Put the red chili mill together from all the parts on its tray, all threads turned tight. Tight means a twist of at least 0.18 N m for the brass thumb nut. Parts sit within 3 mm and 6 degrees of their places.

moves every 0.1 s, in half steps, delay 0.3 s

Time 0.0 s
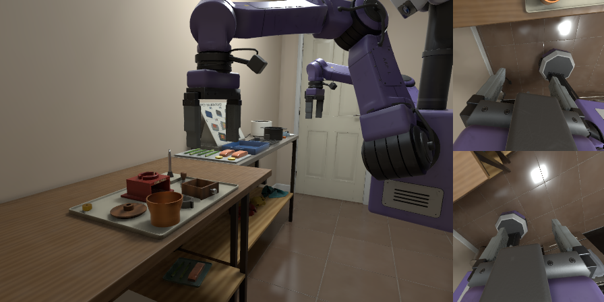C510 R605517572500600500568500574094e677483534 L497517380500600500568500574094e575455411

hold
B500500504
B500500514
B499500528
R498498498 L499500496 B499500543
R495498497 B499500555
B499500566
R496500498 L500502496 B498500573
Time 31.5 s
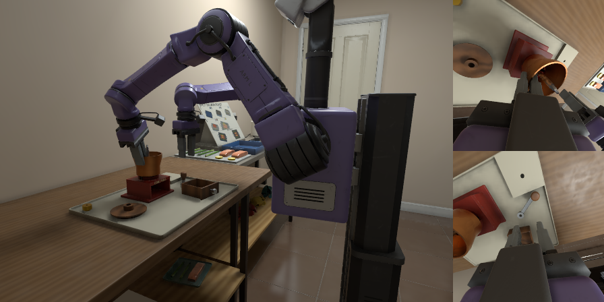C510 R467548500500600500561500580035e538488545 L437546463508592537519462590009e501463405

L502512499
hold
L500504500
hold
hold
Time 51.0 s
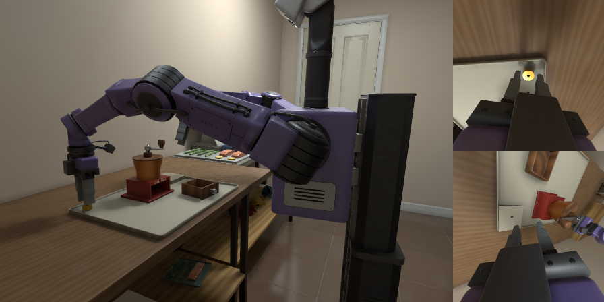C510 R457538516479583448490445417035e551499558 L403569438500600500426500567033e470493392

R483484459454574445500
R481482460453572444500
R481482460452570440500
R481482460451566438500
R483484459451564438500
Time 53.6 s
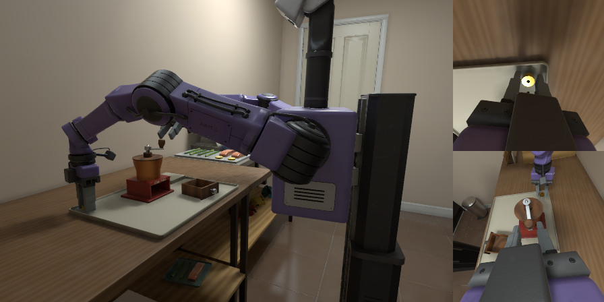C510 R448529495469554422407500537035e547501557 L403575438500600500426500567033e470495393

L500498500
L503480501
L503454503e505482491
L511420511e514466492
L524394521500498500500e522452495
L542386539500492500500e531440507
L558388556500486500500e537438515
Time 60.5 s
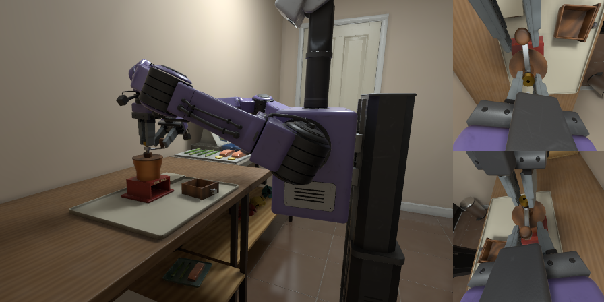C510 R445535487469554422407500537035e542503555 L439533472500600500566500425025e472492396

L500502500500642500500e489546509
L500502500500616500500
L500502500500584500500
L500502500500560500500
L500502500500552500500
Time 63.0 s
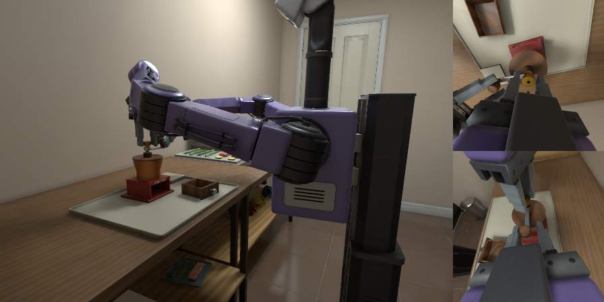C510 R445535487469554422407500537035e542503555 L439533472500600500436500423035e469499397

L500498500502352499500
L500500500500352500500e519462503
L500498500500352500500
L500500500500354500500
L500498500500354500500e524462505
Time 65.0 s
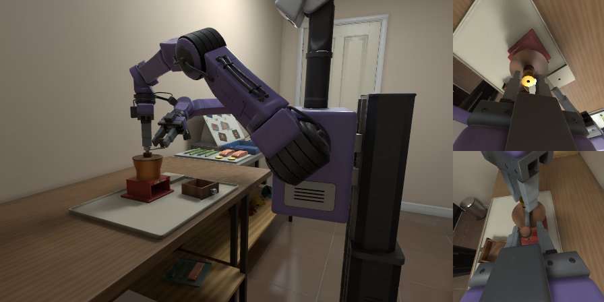C510 R445535487469554422407500537035e542503555 L439533472500600500465500594035e489472405

hold
L499500498
hold
hold
L500500500500548500465
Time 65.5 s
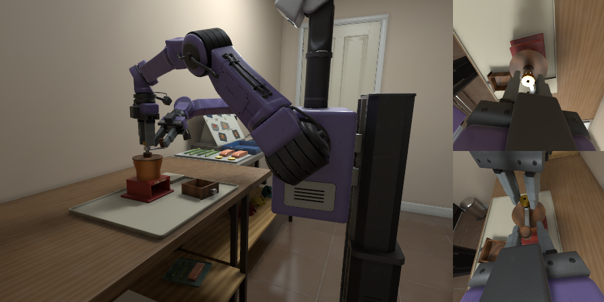C510 R445535487469554422407500537035e542503555 L439533472500600500436500577035e492471408

L500500500500596500500e475510480
L500500500500634500500
L500500500500644500500
L500500500500646500500e465522473
L500500500500648500500
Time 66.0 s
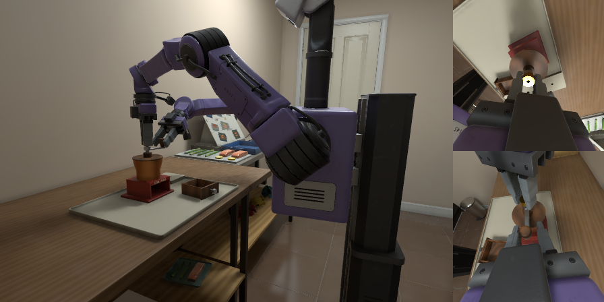C510 R445535487469554422407500537035e542503555 L439533472500600500463500593025e491471407

L500500500500648500500
L500500500500648500500e468530479
L502500499500648500500
L500500500500648500500
L500500500500648500500e470536484
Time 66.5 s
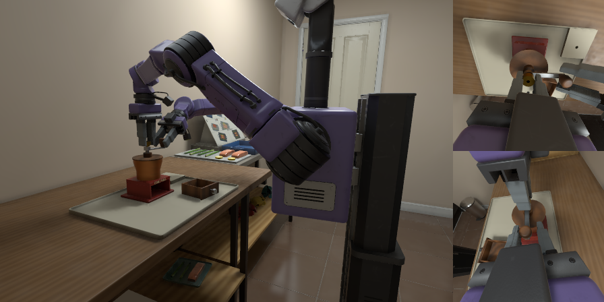C510 R445535487469554422407500537035e542503555 L439533472500600500572500570025e483477400

L500500500499646498500
L502500499500646500500
L500500500500646500500e474538489
L502500499500648500500
L500500500500648500500
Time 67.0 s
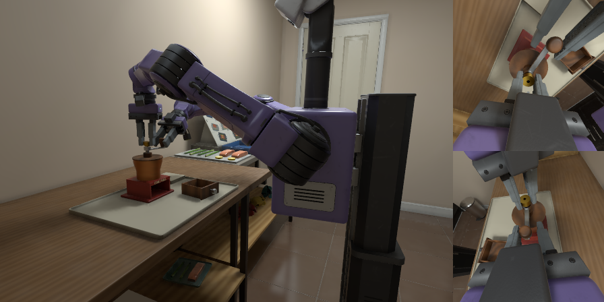C510 R445535487469554422407500537035e542503555 L439533472500600500595500470025e477484397

L500500500500648500500e479542496
L500500500500648500500
L500500500500648500500
L500500500500648500500e483544501
L502500499500646500500
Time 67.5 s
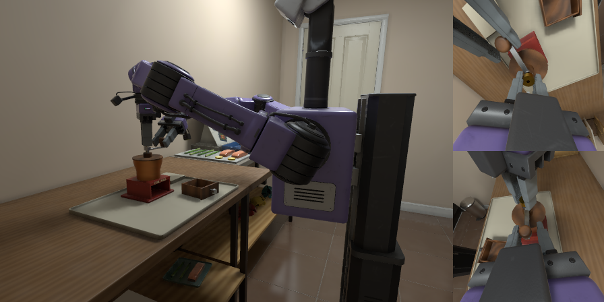C510 R445535487469554422407500537035e542503555 L439533472500600500519500402025e472492396

L502500499500646500500
L502500499500646500500e488546507
L500500500500642500500
L500500500500616500500
L500500500500586500500
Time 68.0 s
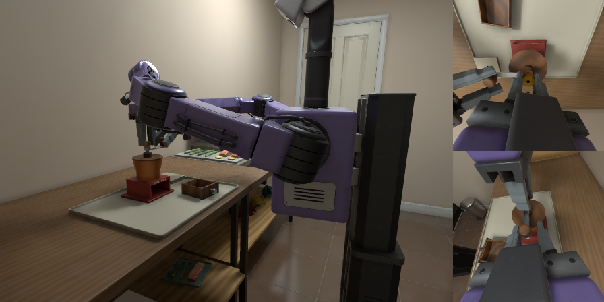C510 R445535487469554422407500537035e542503555 L439533472500600500430500428025e469499396

L500500500500562500500
L502500499500552500500
L500500500500548500500e497520510
L500500500500546500500
L500500500500532500500
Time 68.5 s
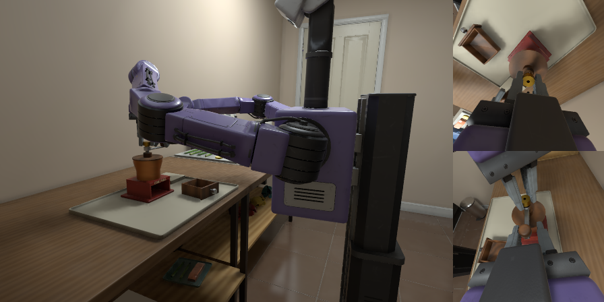C510 R445535487469554422407500537035e542503555 L439533472500600500400500497025e468506398

hold
hold
hold
L502500499500454500510
L500500500500406500500
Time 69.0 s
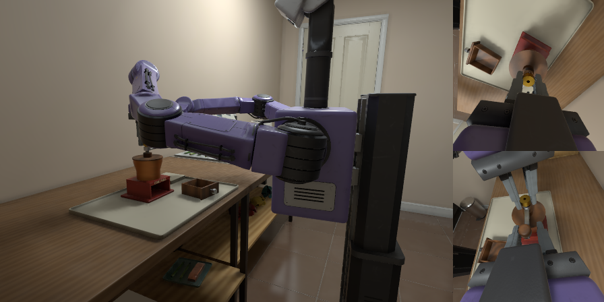C510 R445535487469554422407500537035e542503555 L439533472500600500402500518025e468509399

L500500500500368500500e505460487
L500498500500358500500
L500500500502356499500
L499498498500356500500e511460489
L499500498502356499500
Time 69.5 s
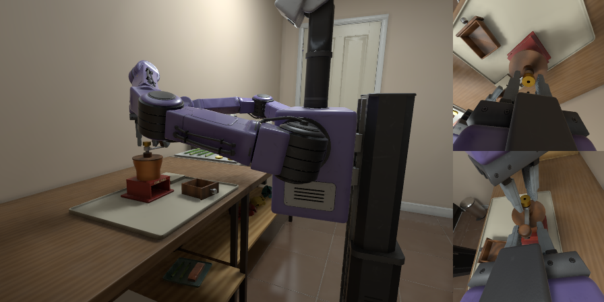C510 R445535487469554422407500537035e542503555 L439534472500600500409500458035e468503397

L500498500500356500500
L500498500500356500500e514460498
L501498502500356500500
L502500499500356500500
L500500500500356500500e518462501
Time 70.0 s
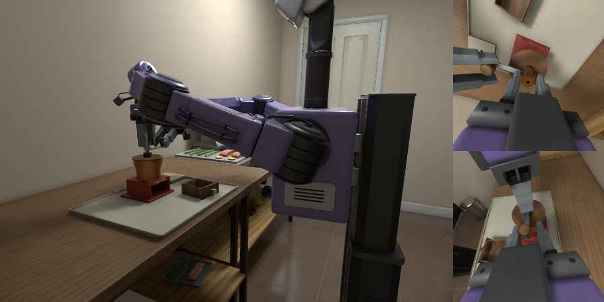C510 R445535487469554422407500537035e542503555 L439534472500600500481500402035e470496396

L499500498500356500500
L500498500500356500500
L500498500500356500500e525464507
L500498500500356500500
L500498500500356500500
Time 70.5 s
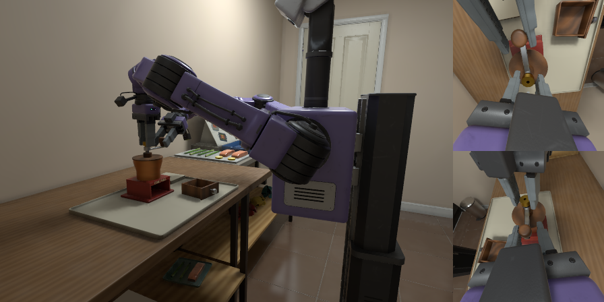C510 R445535487469554422407500537035e542503555 L439534472500600500582500443035e475486396

L500500500500356500500e527468513
L502500499500356500500
L502500499500356500500
L500500500500356500500e529474518
L500498500500356500500
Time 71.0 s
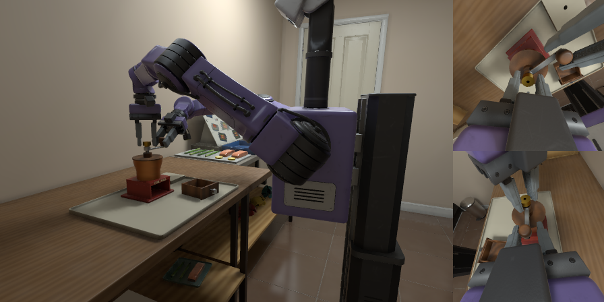C510 R445535487469554422407500537035e542503555 L439534472500600500594500534035e480480399

L500498500500356500500
L500500500500356500500
L500500500500358500500e531480524
L500500500500358500500
L500498500500356500500
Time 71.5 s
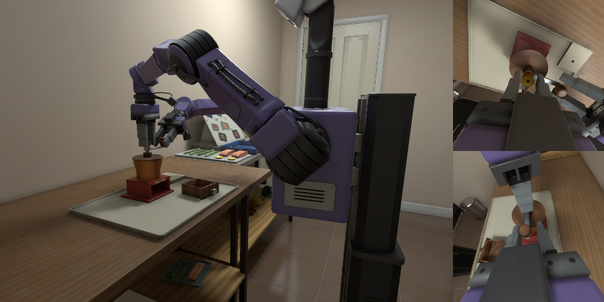C510 R445535487469554422407500537035e542503555 L439534472500600500507500600035e487473404

L499500498500364500500
L500498500501402502500
L500500500501448502500
hold
hold
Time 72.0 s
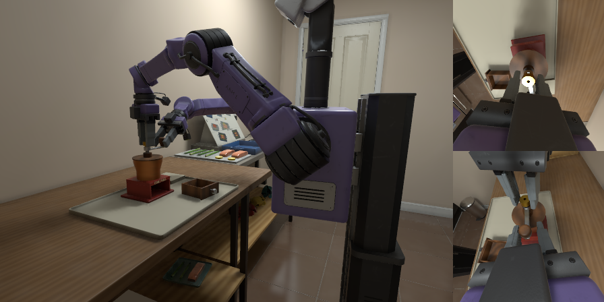C510 R445535487469554422407500537035e542503555 L439534472500600500425500566035e493470408

hold
L500500500500548500465e483506485
L502500499500594500500
L500500500500632500500
L499500498499642498500
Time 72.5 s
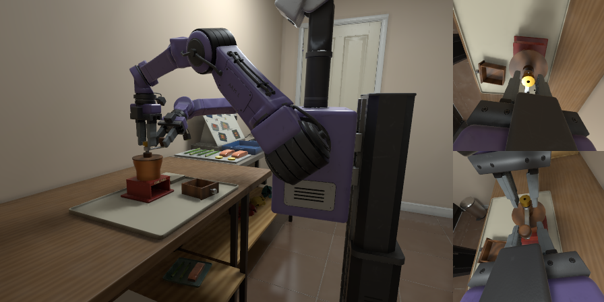C510 R445535487469554422407500537035e542503555 L439534472500600500416500555034e495470410

L500500500499644498500
L500500500500644500500e464522471
L502500499500644500500
L501500497500644500500
L499500498499644498500
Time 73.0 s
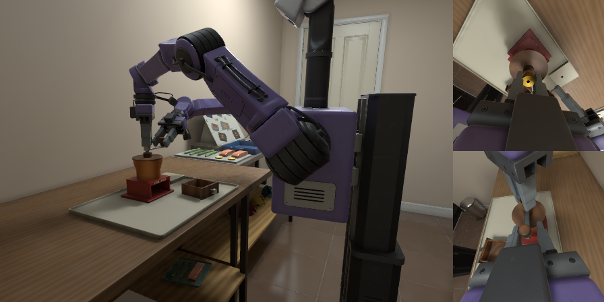C510 R445535487469554422407500537035e542503555 L439534472500600500494500600024e489472405

L500500500499644498500e466532479
L500500500500644500500
L500500500500644500500
L502500499500644500500e472534484
L500500500500644500500
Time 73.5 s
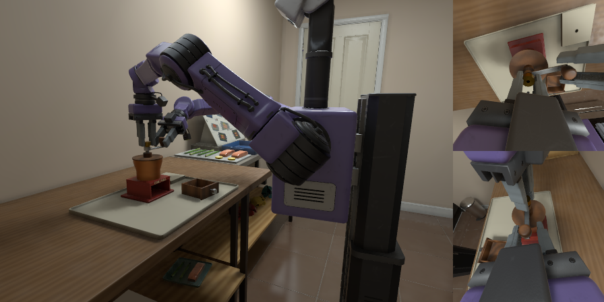C510 R445535487469554422407500537035e542503555 L439534472500600500584500554024e482477400

L500500500500644500500
L500500500500644500500e475538491
L500500500500644500500
L502500499500644500500
L500500500500644500500e479542496
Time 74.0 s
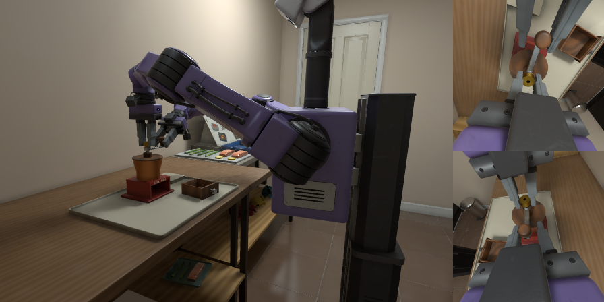C510 R445535487469554422407500537035e542503555 L439534472500600500589500454024e476484397

L500500500500644500500
L500500500499644498500
L500500500499640498500e486544502
L502500499500614500500
L502500499500584500500
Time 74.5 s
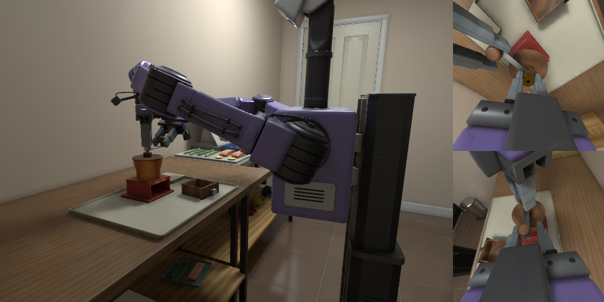C510 R445535487469554422407500537035e542503555 L439534472500600500494500400024e471494396

L502500499502558499500
L500500500500550500500
L500500500500548500500
L500500500500552500500
L502500499500578500500e493526505
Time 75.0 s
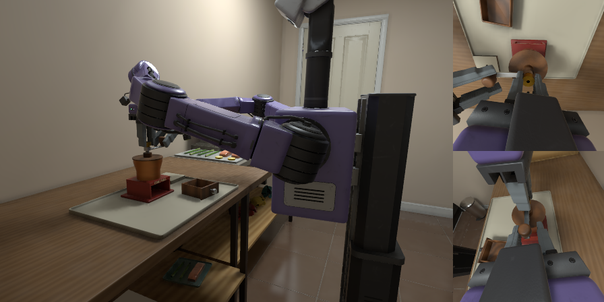C510 R445535487469554422407500537035e542503555 L439534472500600500438500422024e469499396

L502500499500608500500
L502500499500632500500
L500500500500634500500e495544513
L500500500500598500500
hold
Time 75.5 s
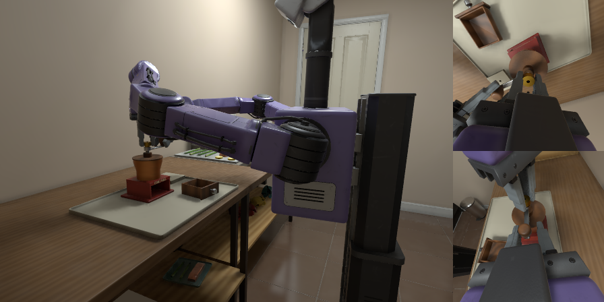C510 R445535487469554422407500537035e542503555 L439534472500600500406500466024e468503397

hold
hold
hold
L500500500500450500511
L500500500500400500500
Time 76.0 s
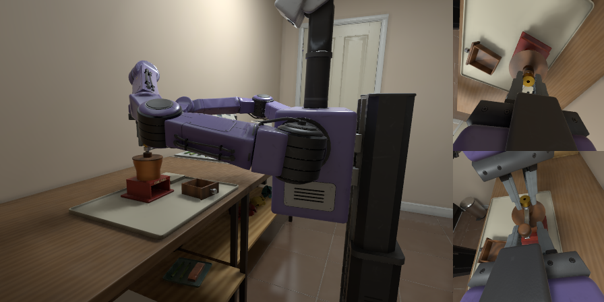C510 R445535487469554422407500537035e542503555 L439534472500600500402500518024e468509399

L500500500500360500500e505458487
L500498500502348499500
L500498500502348499500
L499498498500346500500e511456491
L499500498500346500500
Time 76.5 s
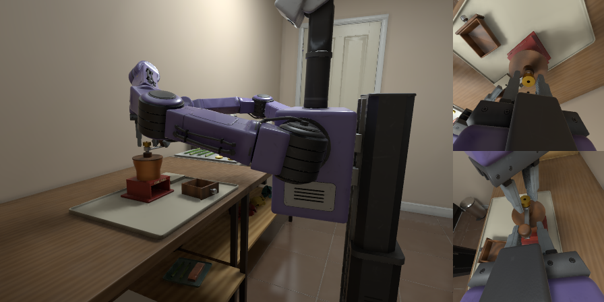C510 R445535487469554422407500537035e542503555 L439534472500600500411500454035e468503397

L500500500500346500500
L500500500500346500500e516458498
L502498499500346500500
L502498499500346500500
L500500500500348500500e521460504
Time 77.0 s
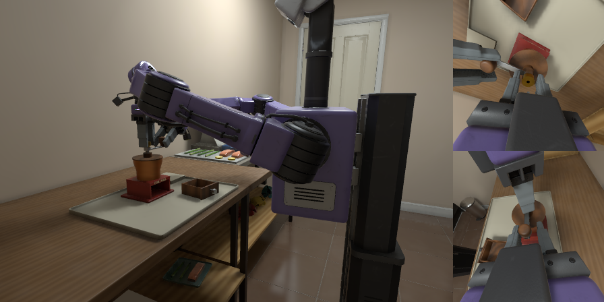C510 R445535487469554422407500537035e542503555 L439534472500600500491500400035e470495396

L500500500500348500500
L500500500500346500500e523466508
L500498500500346500500
L499498498500346500500
L499498498500346500500e529466514
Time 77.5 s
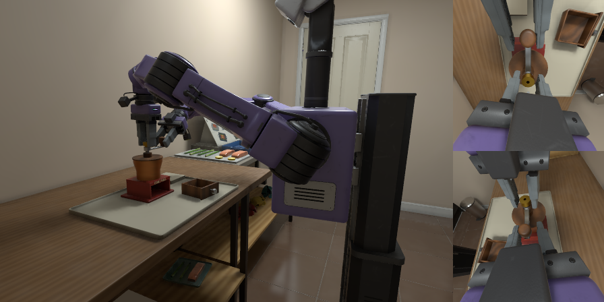C510 R445535487469554422407500537035e542503555 L439534472500600500586500449035e475486396

L500500500500346500500
L500500500500346500500
L500500500500348500500e532472519
L500498500500348500500
L502500499500348500500
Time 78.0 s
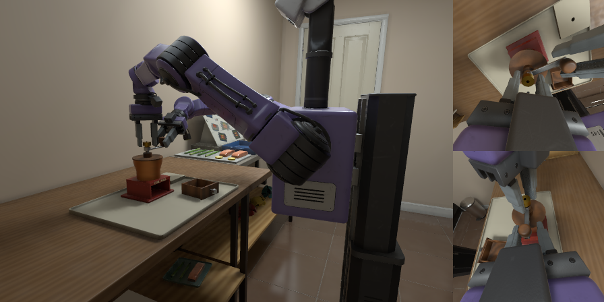C510 R445535487469554422407500537035e542503555 L439534472500600500576500564035e482477400

L499498498500346500500
L500500500500346500500e534480525
L500498500500346500500
L500500500500354500500
L500500500500396500500
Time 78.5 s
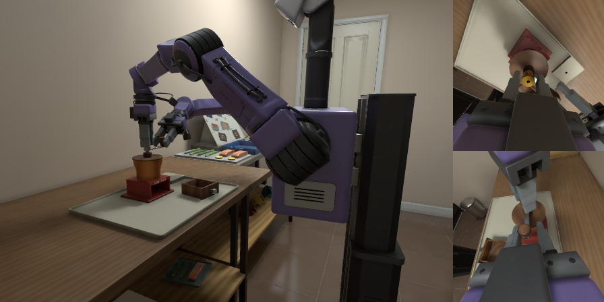C510 R445535487469554422407500537035e542503555 L439534472500600500487500599035e488473404

L500500500500444500500
hold
hold
hold
L500500500500550500465
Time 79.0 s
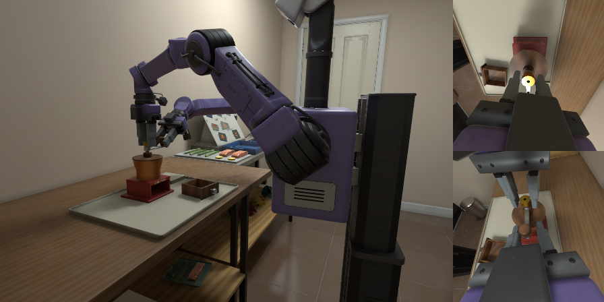C510 R445535487469554422407500537035e542503555 L439534472500600500420500560035e494470409

L500500500500600500500e475510476
L500500500500642500500
L500500500500652500500
L502500499502654499500
L502500499502654499500e462522470
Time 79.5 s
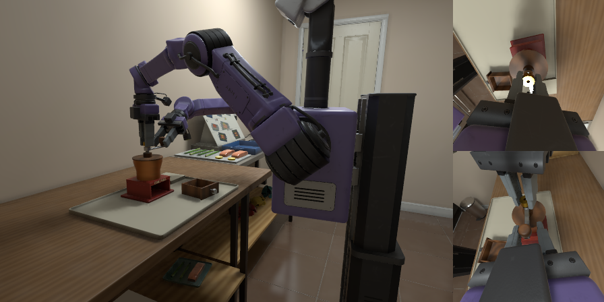C510 R445535487469554422407500537035e542503555 L439534472500600499443500582024e493471408

L502500499500654500500
L500500500500654500500
L500500500499654498500e466532479
L500500500499654498500
L500500500500654500500e464538480
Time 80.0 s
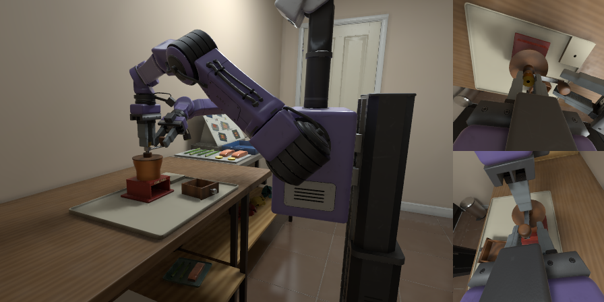C510 R445535487469554422407500537035e542503555 L439534472499600500559500581024e484475401

L500500500500652500500
L502500499500652500500
L500500500500654500500e471540488
L502500499500654500500
L500500500499654498500
